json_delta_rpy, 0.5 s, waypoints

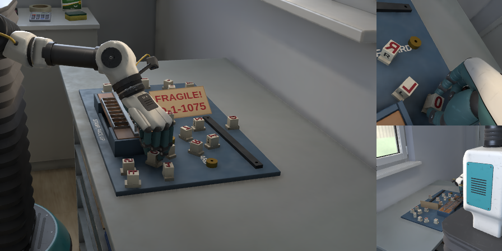R 527 -573 41, 0 0 -100, 70 -71 0, 10, tips 15 27 124, 16 61 125, 6 44 72, -10 40 64, -21 39 58. Base. Camera 427 -1546 548, 16 90 -41, 99 -15 5

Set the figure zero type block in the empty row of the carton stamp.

{"arm": {"position": {"x": 0.5, "y": -0.3, "z": 13.7}, "grip": 0.00, "thumb": {"thumb_x": 2.0, "thumb_y": 15.0, "thumb_z": -4.0}, "index": {"index_x": 2.0, "index_y": -13.0, "index_z": -4.0}, "middle": {"middle_x": 0.5, "middle_y": 0.0, "middle_z": -4.6}, "ring": {"ring_x": 0.0, "ring_y": 0.0, "ring_z": -4.5}, "little": {"little_x": 0.2, "little_y": 0.8, "little_z": -3.5}}, "base": {"forward": 0.1, "left": 0.1, "turn_left": 0.0}}
